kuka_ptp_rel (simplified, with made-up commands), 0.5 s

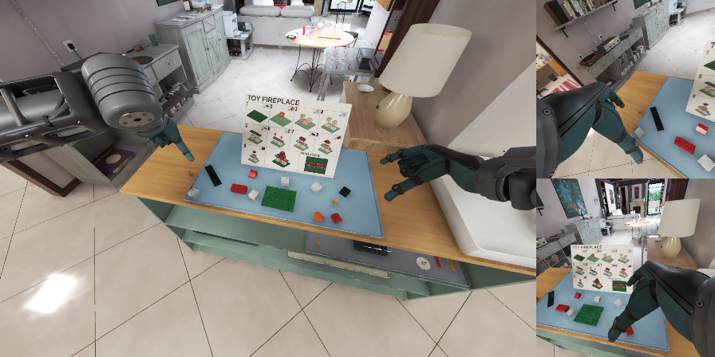R joints 80 68 -58 118 84 -63 69, 532 -189 316, 5 61 -79, 100 -9 -1, 63, tips 15 -7 124, 16 98 125, 6 44 74, -10 40 66. L joints 139 57 -120 113 80 -92 108, 532 316 307, 15 -12 -98, -55 -84 2, 63, tips 15 7 124, 15 -98 126, 6 -44 74, -10 -40 66. Torso joints 339. Base. Camera 234 16 617, 61 13 -78, 21 -98 0

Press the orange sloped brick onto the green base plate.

R: PTP_REL {A1 -6.13, A2 -3.33, A3 -1.47, A4 -5.55, A5 6.12, A6 5.46, A7 -18.16}
R: GRIP(33.7)
R: SET_thumb({thumb_x 0.1, thumb_y 13.2, thumb_z 0.9})
R: SET_index({index_x 0.0, index_y -16.0, index_z 0.6})
L: PTP_REL {A1 -4.77, A2 8.37, A3 -0.77, A4 5.08, A5 -6.57, A6 17.23, A7 -11.64}
L: GRIP(36.9)
L: SET_thumb({thumb_x 0.2, thumb_y -11.3, thumb_z 0.3})
L: SET_index({index_x 0.0, index_y 11.2, index_z 0.4})
